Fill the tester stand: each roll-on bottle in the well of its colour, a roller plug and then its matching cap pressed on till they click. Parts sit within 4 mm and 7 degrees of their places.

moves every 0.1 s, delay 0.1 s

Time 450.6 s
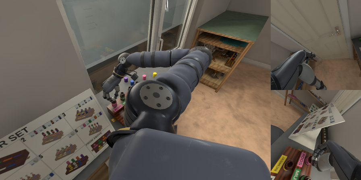C546 R469626357499600500420500440010t515534624i523558625m504558624r489543556l478542551e559561352 L387538175500600500598500478096t515512623i521394624m504394625r487393622l472396602e433542114 E423546

hold
hold
hold
R501510502t502526490i499489496m501489496
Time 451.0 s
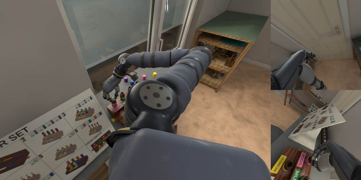C546 R468626357499600500420499440010t516533624i523558624m504558623r489543556l478542551e559561352 L387538175500600500598500478096t515512623i521394624m504394625r487393622l472396602e433542114 E423546

R501507502t501509498i500496499m501496499
R501504501t500499500i500501500m500501500
R501502501t500498500i499502500m499502500e501503499
R501500501t500497500i499503500m499503500
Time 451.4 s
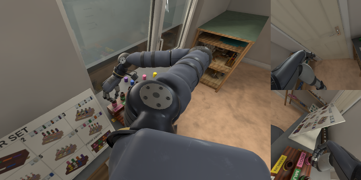C546 R469626357500600500420500440013t516531625i523559625m505559624r489543556l478542551e560561352 L387538175500600500598500478096t515512623i521394624m504394625r487393622l472396602e433542113 E423546

R501496501t500497500i499504500m499504500
R501487500t499488499i500514500m500514501r500498504l501498502
R498479502500499500500t499490499m502512501r500499504l500499503
R485480514500494500500i501509501r500498507l501498506
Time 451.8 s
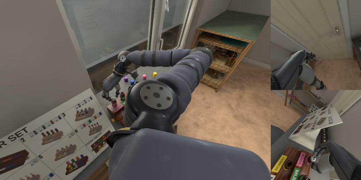C546 R469621357500600500420500440035t515521624i523571625m504571625r490541559l478540553e560561351 L387537175500600500598500478096t515512623i521394624m504394625r487393622l472396602e433542113 E423546

R471486527500490500500m502503501
R462493533500488500500r500500504l500500503
R459498532500487500500t500500501r500500502l500500502
R456500523500487500500r500500502
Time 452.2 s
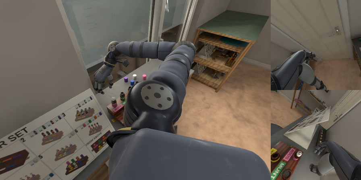C546 R455617369500600499431500427040t515519624i523574626m506574625r490541564l478540558e542558363 L387537175500600500598500478096t515512623i521394624m504394625r487393622l472396602e433542113 E423546

R454500511501487500500
R454500494501491500500l501500501
R456500479500495500500r500500501
R460502470
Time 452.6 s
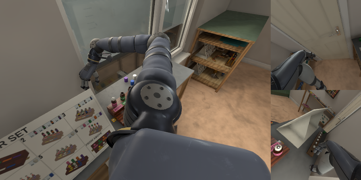C546 R435617368501600499442500418040t515519625i523574626m506574625r490540566l479539559e520554369 L387538175500600500598500478096t515512623i521394624m504394625r487393622l472396602e433542113 E423546

R463506466501499501500
R466513466501499501500e469496502
R469521467500499500500e467496500
R475530472500499500500e468500500
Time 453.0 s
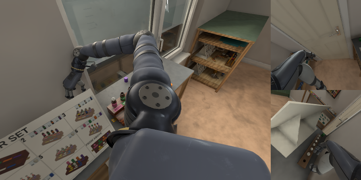C546 R421622356500600500444500417040t515519625i523574626m506574625r490540566l479539559e509554370 L387538175500600500598500478096t515512623i521394624m504394625r487393622l472396602e433542113 E423546

R481536478e471506499
R488534486500499501500e478507498
R494528494
R498518498
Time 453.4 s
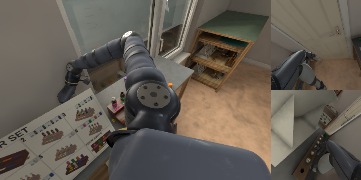C546 R414637347500600500445500416040t515519625i523574626m506574625r490540566l479539559e495555369 L387537175500600500598500478096t515512623i521394624m504394625r487393622l472396602e433542113 E423546

R500510499
R501504500
hold
hold
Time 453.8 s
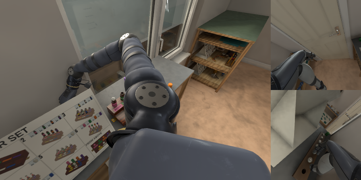C546 R414640347500600500445500417040t515519625i523574626m506574625r490540566l479539559e494556369 L387537175500600500598500478096t515512623i521394624m504394625r487393622l472396602e433542113 E423546

hold
R500508500t500506500i500494500m500495500
R500515500
R501517500t500506500i500494500m500495500
R500515500t500506500i500494500m500494500
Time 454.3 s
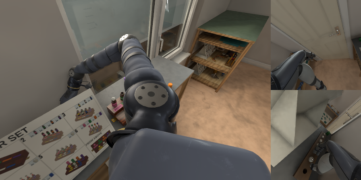C546 R414643347500600500445500417032t515524625i523570626m506571626r490540566l479539559e493557369 L387537175500600500598500478096t515512623i521394624m504394625r487393622l472396602e433542113 E423546

R500511500t500505500i500494500m500495500
R500506500t500505500i500494500m500494500
Rt500505500i500494500m500494500
Rt500506500i500494500m500494500
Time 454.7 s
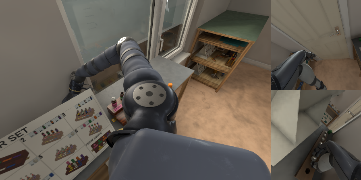C546 R414647347500600500445500417018t515530625i523562626m506563626r490540566l479539559e492559368 L387537175500600500598500478096t515512623i521394624m504394625r487393622l472396602e433542113 E423546

Rt500506499i500493499m500494499
Rt500506498i500497498m500497498
R501502500t501514495i499494497m500495497r500500498l500500498
Rt502521493i498492497m499492496r500500497
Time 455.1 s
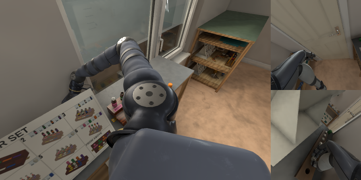C546 R414647347500600500445500417013t515531625i524559625m506560625r490540566l479539559e492559369 L387537175500600500598500478096t515512623i521394624m504394625r487393622l472396602e433542113 E423546

Rt502522492i498491497m499491496l501500497
R500501500i498490497r500500497
R500499500m500490496r500500497l501501498
R500489500t502519493l501500498
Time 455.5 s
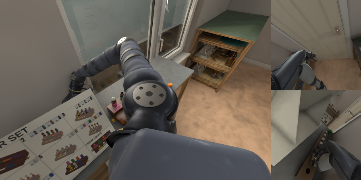C546 R414648347500600500445500417011t515534624i524558625m505560625r490540562l479539556e492559369 L387537175500600500598500478096t515512623i521394624m504394625r487393622l472396602e433542113 E423546

R501477500i498490496r500500497l500500498
R507464502500501500500e518486504
R513456504r500501497l500500498e527484505
R522455507500501500500t502513496i498493498m500492497r500501497l500501498e536490503
